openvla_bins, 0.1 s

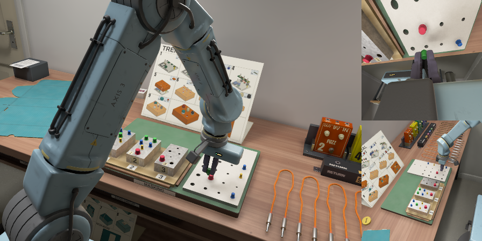R 72 127 817, -12 86 50, 91 30 -29, 10. Base. Camera 1441, 6 -88 -47

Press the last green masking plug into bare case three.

115 120 139 127 129 127 1 128 128 128
